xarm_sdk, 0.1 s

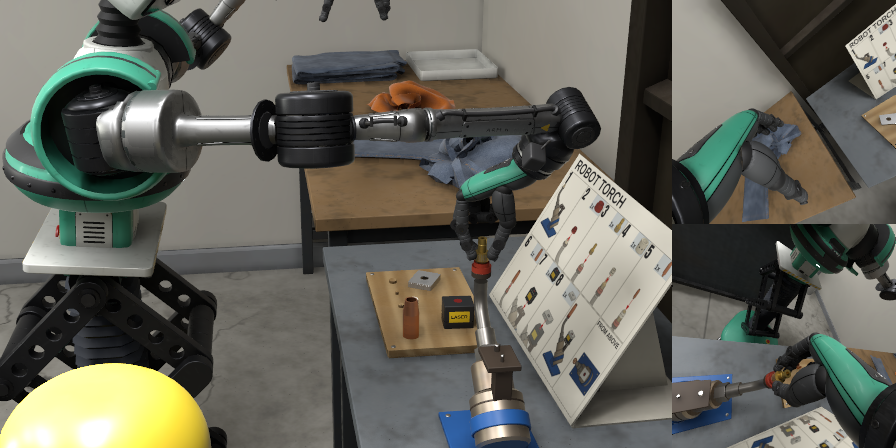R 537 -272 252, -2 -1 -100, -84 54 1, 11, tips 15 32 124, 25 58 126, 7 59 125, -10 40 63, -21 39 57. L 433 401 463, 0 0 -100, -100 0 0, 96, tips 15 12 123, 21 -106 124, 4 -106 125, -13 -107 122, -28 -104 102. Base. Camera 243 -1446 777, 7 92 -38, 100 -9 -2
right.set_servo_cartesian([537.3, -271.6, 251.9, 179.5, -0.9, -122.5])
right.set_gripper_position(100)
right.move_thumb(15.4, 32.0, 124.3)
right.move_index(24.7, 57.7, 126.1)
right.move_middle(6.7, 58.8, 125.2)
right.move_ring(-9.8, 40.0, 63.0)
right.move_little(-21.3, 39.4, 56.8)
left.set_servo_cartesian([433.4, 400.9, 463.0, -179.9, -0.2, -90.0])
left.set_gripper_position(850)
left.move_thumb(15.0, 12.0, 123.1)
left.move_index(21.1, -105.7, 124.2)
left.move_middle(4.0, -106.2, 125.3)
left.move_ring(-12.5, -106.9, 121.5)
left.move_little(-28.1, -104.4, 102.2)
base.move(0.0, 0.0, 0.0)

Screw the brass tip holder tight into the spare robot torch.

right.set_servo_cartesian([537.2, -271.6, 251.7, 180.0, -0.7, -144.6])
right.set_gripper_position(0)
right.move_thumb(16.3, 41.1, 121.7)
right.move_index(23.2, 51.8, 124.3)
right.move_middle(6.5, 56.4, 124.4)
right.move_ring(-9.8, 40.0, 61.0)
right.move_little(-20.3, 40.4, 54.9)
left.set_servo_cartesian([433.3, 400.7, 463.1, -179.9, -0.2, -90.0])
base.move(0.1, -0.1, 0.0)
